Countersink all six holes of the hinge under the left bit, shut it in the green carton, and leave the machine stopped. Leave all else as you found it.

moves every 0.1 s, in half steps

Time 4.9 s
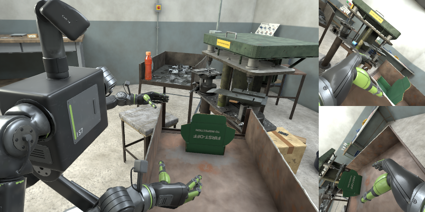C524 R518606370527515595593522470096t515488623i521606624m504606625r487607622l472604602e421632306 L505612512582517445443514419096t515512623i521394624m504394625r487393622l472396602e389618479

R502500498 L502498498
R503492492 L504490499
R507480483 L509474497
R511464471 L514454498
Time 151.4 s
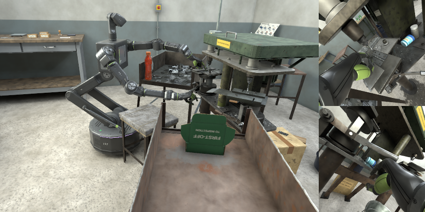C524 R575660632575566500566425497016t515525624i515569625m506544575r490540566l479539560e449631622 L584612683515599499401515502000t533422594i529391622m505460564r490462559l478462554e497567739

hold
hold
Li500503501
hold
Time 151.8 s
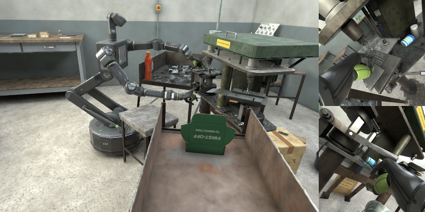C524 R575660632575566500566425497016t515525624i515569625m506544575r490540566l479539560e449631622 L584612683515599499401515502000t533422594i529391621m505460564r490462559l478462554e497567739

hold
hold
hold
hold
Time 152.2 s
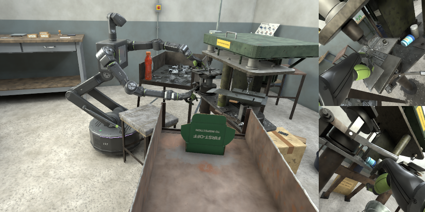C524 R575660632575566500566425497016t515525624i515569625m506544575r490540566l479539560e449631622 L584613683515599499401515502000t533422594i529391621m505460564r490462559l478462554e497567739

Li500503501
hold
hold
hold
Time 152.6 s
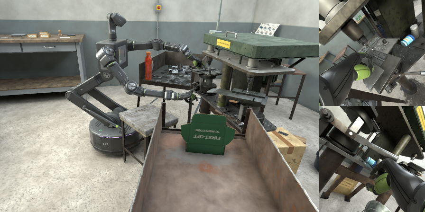C524 R575660632575566500566425497016t515525624i515569625m506544575r490540566l479539560e449631622 L584613682515599499401515502000t533422594i529390621m505460564r490462559l478462554e497567739

hold
hold
hold
hold
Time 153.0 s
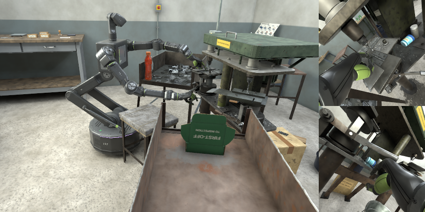C524 R575660632575566500566425497016t515525624i515569625m506544575r490540566l479539560e449631622 L584613682515599499401515502000t533422594i529390621m505460564r490462559l478462554e497567739

hold
Li501503501
hold
hold
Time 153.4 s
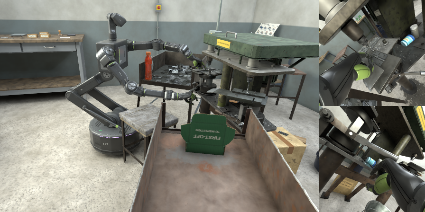C524 R575660632575566500566425497016t515525624i515569625m506544575r490540566l479539560e449631622 L584613683515599499401515502000t533422594i529390621m505460564r490462559l478462554e497567739

hold
hold
hold
hold
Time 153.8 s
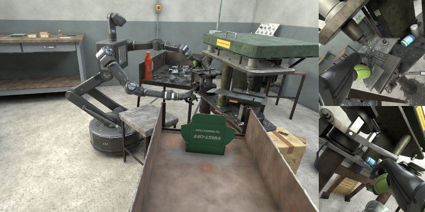C524 R575660632575566500566425497016t515525624i515569625m506544575r490540566l479539560e449631622 L584613683515599499401515502000t533422594i529390621m505460564r490462559l478462554e497567739

R503498505 L491506505
R503506505
R501516504 L493508505i500503502
R501520504
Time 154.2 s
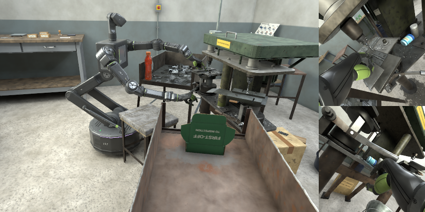C524 R575663633576566501566424497016t515525624i515569625m506544575r490540566l479539560e450629621 L584613683515599500401515502000t533422594i529389621m505460564r490462559l478462554e497568739

R502522502
R496530501 L494504501
R478528498 L487506496
R457516501 L475506490
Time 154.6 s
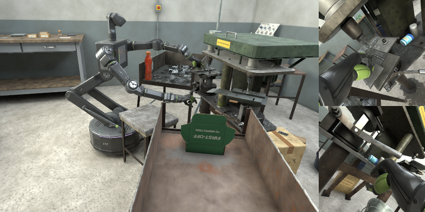C524 R573667633575567499567425499016t515525624i515569625m506544575r490540566l479539560e451629622 L582614683515599499401515501000t533422594i529388621m505460564r490462559l478462554e497568739

R433506499 L468504486
R415502497 L466504484
R411500497 L466504486
R417500500 L466504484i500506502e497488506
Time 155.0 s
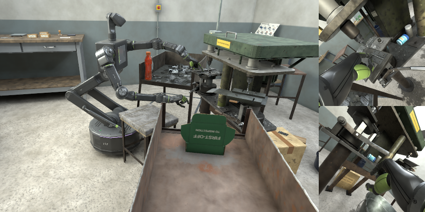C524 R556667633574567499567426498016t515525624i515569625m506544575r490540566l479539560e433640617 L576613679515599500401515501000t533422594i529387621m505460564r490462559l478462554e497567742

R435502503 L466504484i500507502
R455502504 L466504484
R477500502 L470504487
L473504491
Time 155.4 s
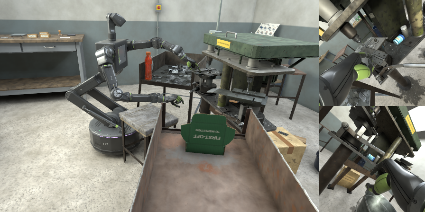C524 R548668633574567499567426498016t515525624i515569625m506544575r490540566l479539560e424642612 L570613676516599500401516501000t533422594i529389621m505460564r490462559l478462554e497564743

L483504495i499506502
L492502499i499507502
L496492501
L496482501
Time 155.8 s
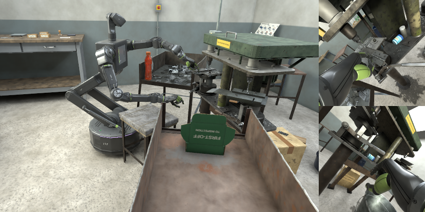C524 R548668633574567499567426499016t515525624i515569625m506544575r490540566l479539560e424642612 L568612675515599500401515502000t533422594i528393622m505460564r490462559l478462554e497564743

L498474502
L498472502i501499500
L498482502i501496499
L498492502i501495499
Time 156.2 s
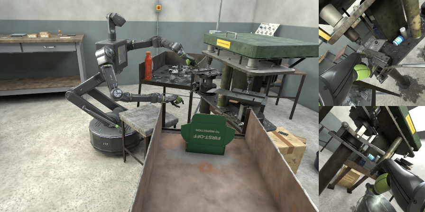C524 R548668633574567499567426499016t515525624i515569625m506544575r490540566l479539560e424642612 L568609675514599500401514502000t533422594i529393622m505460564r490462559l478462554e497562743

Li500497499
hold
hold
hold
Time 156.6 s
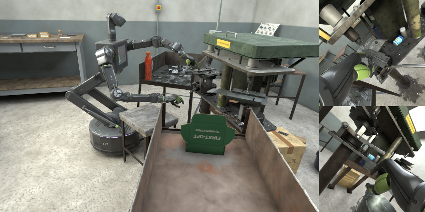C524 R548668633574567499567426499016t515525624i515569625m506544575r490540566l479539560e424642612 L568608675514599500401514502000t533422594i529391621m505460564r490462559l478462554e497562743

hold
hold
hold
hold
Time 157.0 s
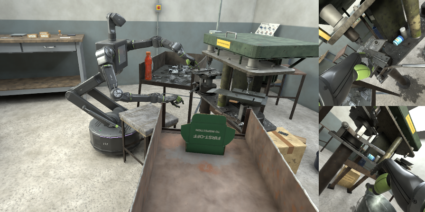C524 R548668633574567499567426499016t515525624i515569625m506544575r490540566l479539560e424642612 L568608675514599500401514502000t533422594i529391621m505460564r490462559l478462554e497562743

hold
hold
hold
hold
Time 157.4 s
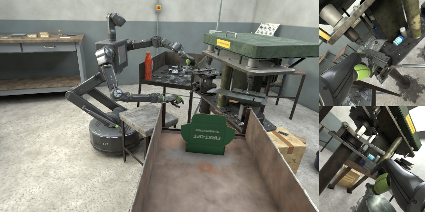C524 R548668633574567499567426499016t515525624i515569625m506544575r490540566l479539560e424642612 L568608675514599500401514502000t533422594i529391621m505460564r490462559l478462554e497562743

hold
hold
hold
hold
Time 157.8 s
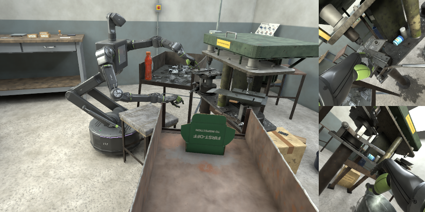C524 R548668633574567499567426499016t515525624i515569625m506544575r490540566l479539560e424642612 L568609675514599500401514502000t533422594i529391621m505460564r490462559l478462554e497562743

hold
hold
hold
hold
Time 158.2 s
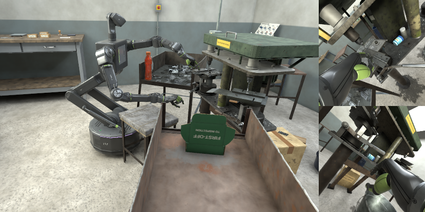C524 R548668633574567499567426499016t515525624i515569625m506544575r490540566l479539560e424642612 L568609675514599500401514502000t533422594i529391621m505460564r490462559l478462554e497562743

hold
hold
hold
hold
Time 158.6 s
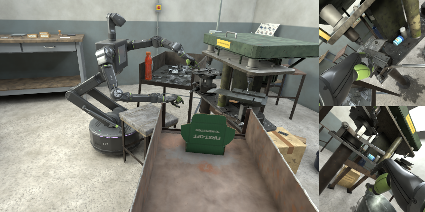C524 R548668633574567499567426499016t515525624i515569625m506544575r490540566l479539560e424642612 L568609675514599500401514502000t533422594i529391621m505460564r490462559l478462554e497562743

hold
hold
Lt500508510i498500501
Lt496531526i493501502m501499503r500500502l501500501
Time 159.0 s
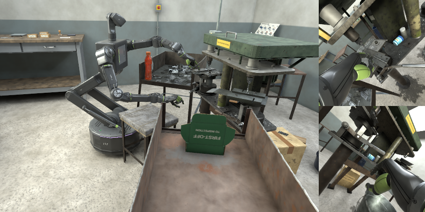C524 R548668633574567499567426499016t515525624i515569625m506544575r490540566l479539560e424642612 L568609675514599500401514502000t533423596i528390622m505460564r490462559l478462554e497562743

Lt491559531i491503502m501499505r500499504l501500502
Lt487572521i492504502m501498508r500498506l501499503
Lt486559506i493503501m500498507r500499504
Lt490537496i495502500m500498505l501500502
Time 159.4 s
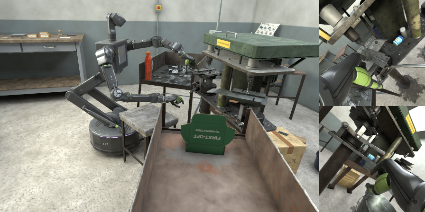C524 R548668633574567499567426499016t515525624i515569625m506544575r490540566l479539560e424642612 L568609675514599500401514502060t519501626i517394624m506457573r490461564l479461557e497562743

Lr500499501
Lt498507498r500499501l500500502
hold
Lr500499501
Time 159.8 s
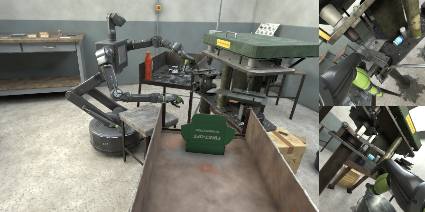C524 R548668633574567499567426499016t515525624i515569625m506544575r490540566l479539560e424642612 L568608675514599500401514502072t515512623i515395623m506457574r490460565l479462559e497562743

Lt500494501i500506501l500499501
L496498499499500494500t500489501i500518502
L492496497498502487500t500486501i500517502
L487496494499502480500t500487500i500514500
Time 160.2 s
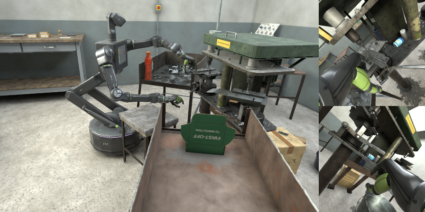C524 R548668633574567499567426499016t515525624i515569625m506544575r490540566l479539560e424642612 L568608675520598499402520502051t515499624i515411626m506457574r490459566l478461560e497562744

L484498489499502473500t500488500i500512500e501492508
L480500484497502469500t500487500i500511500e499492506
L478498484498502465500t500487500i500512500
L478498486498502463500t500489500i500511500
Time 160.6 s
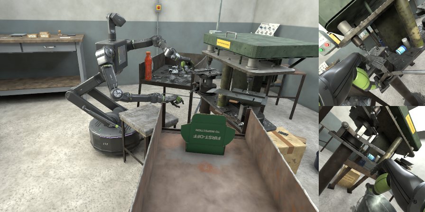C524 R548668633574567499567426499016t515525624i515569625m506544575r490540566l479539560e424642612 L565608671544590498410544503028t515484624i515425625m506457574r490459566l479461560e497560746

L478500486498502463500t500491500i500505500
L478500484498502463500t500499500
L480500484498502463500t501488498i502515497m500500498r500500499l500500499e499510482
L480502484498502465500t500496500i500502500m500499500r499500500l501500500
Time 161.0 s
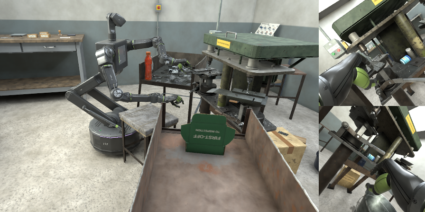C524 R548668633574567498567426499016t515525624i515569625m506544575r490540566l479539560e424642612 L562607668567574496426567503014t516475624i516436624m506457573r490459565l478461559e497562743

L482502485498502463500t501487497i501513497m500500499r500500499l500500499
L484504485498504463500t499502501i498494501m500500501r500500501l501500500e503546482
L488506488496504463500i499495501e504560489
L493510493496502463500m500500501l500500501e502562488
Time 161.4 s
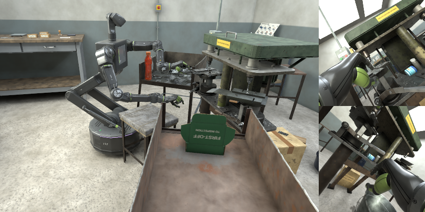C524 R548668633574567499567426499016t515525624i515569625m506544575r490540566l479539560e424642612 L560608665584553493447585502014t515474624i515433625m506456574r490460566l479461559e497571740

L495512493498502463500e498566487
L499514496498502463500e495564483
L501516496497502461500e491568484
L503516496497502461500e487566483
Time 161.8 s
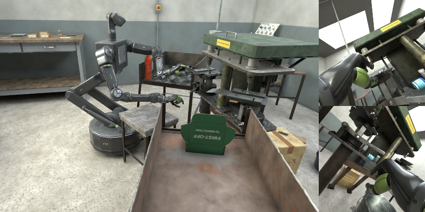C524 R548668633574567499567426499016t515525624i515569625m506544575r490540566l479539560e424642612 L560610663596528491472596501016t515475625i515431626m506456574r490459566l478461560e496584736

L504518499498502463500e483568481
L504512499498502465500e481560480
L504512499499502471500e481554480
L506510501499502480500e484544485
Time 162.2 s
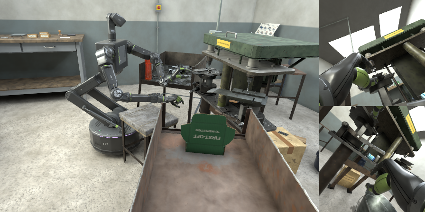C524 R548668633574567499567426499016t515525624i515569625m506544575r490540566l479539560e424642612 L562613663599505490495600500016t515475625i515431626m506456574r490459566l478461560e492598732

L510506504498502486500e486530489
L515504507e489520492
L521502510e494514497
L521500510e496512501
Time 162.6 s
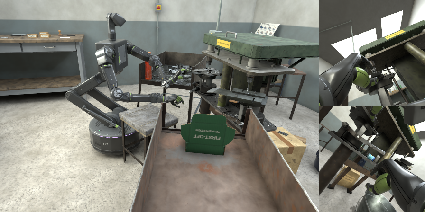C524 R548668633574567499567426499016t515525624i515569625m506544575r490540566l479539560e424642612 L565614664599500490500600500016t515475625i515431626m506456574r490459566l478461560e490603731

L519498509e498510502
L517498509e496508499
L515498509e496510499
L513498506e496508499
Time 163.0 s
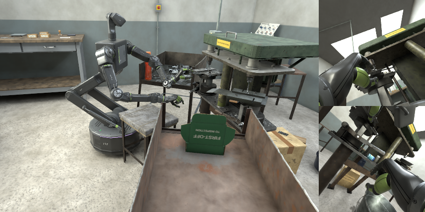C524 R548668633574567499567426499016t515525624i515569625m506544575r490540566l479539560e424642612 L569614665599500490500600500016t515475625i515431626m506456574r490459566l478461560e489605731

L513498508e496508499
L507498505e498506500
hold
hold
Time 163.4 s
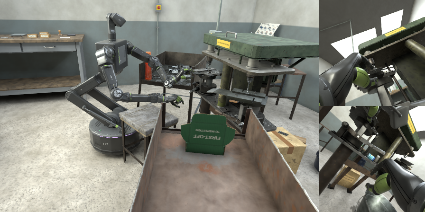C524 R548668633574567499567426499016t515525624i515569625m506544575r490540566l479539560e424642612 L571614666599500490500600500016t515475625i515431626m506456574r490459566l478461560e489606731

hold
hold
hold
L500496502
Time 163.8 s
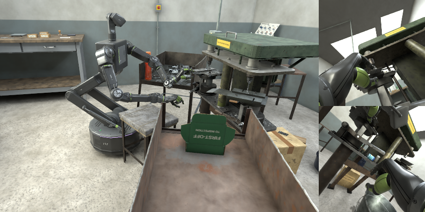C524 R548668633574567499567426499016t515525624i515569625m506544575r490540566l479539560e424642612 L571614666599500490500600500016t515475625i515431626m506456574r490459566l478461560e489606731

L499496504
hold
hold
hold
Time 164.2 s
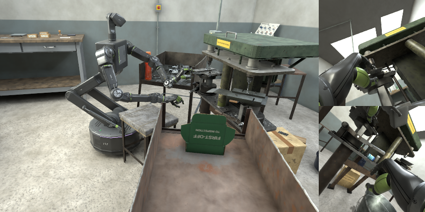C524 R548668633574567499567426499016t515525624i515569625m506544575r490540566l479539560e424642612 L571614666599500490500600500016t515475625i515431626m506456574r490459566l478461560e489606731

hold
hold
hold
hold
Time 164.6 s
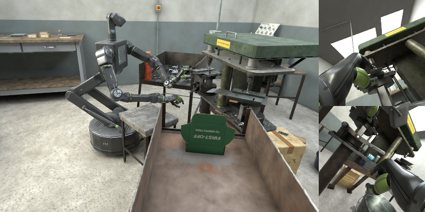C524 R548668633574567499567426499016t515525624i515569625m506544575r490540566l479539560e424642612 L571614666599500490500600500016t515475625i515431626m506456574r490459566l478461560e489606731

hold
hold
hold
hold
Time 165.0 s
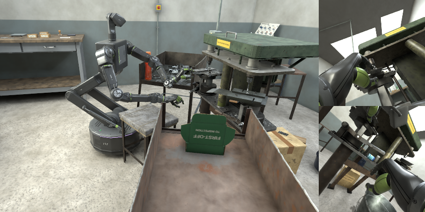C524 R548668633574567499567426499016t515525624i515569625m506544575r490540566l479539560e424642612 L571614666599500490500600500016t515475625i515431626m506456574r490459566l478461560e489606731

hold
hold
hold
hold
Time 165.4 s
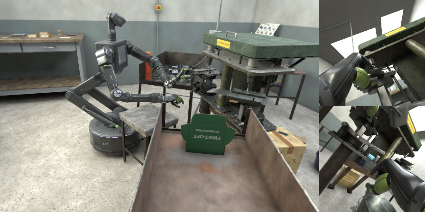C524 R548668633574567499567426499016t515525624i515569625m506544575r490540566l479539560e424642612 L571614666599500490500600500016t515475625i515431626m506456574r490459566l478461560e489606731

hold
L498494502
L498490502t500493500i500506500
hold
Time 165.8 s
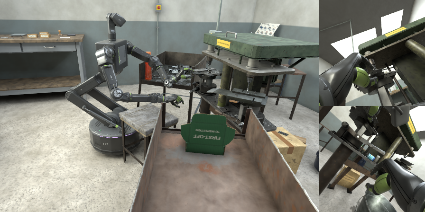C524 R548668633574567499567426499016t515525624i515569625m506544575r490540566l479539560e424642612 L571613666599500490500600500015t515474625i515432626m506456574r490459566l478461560e490605732

Li500506500
Lt500495500i500506500
Lt500495500i501506500
Lt500495500i501506500
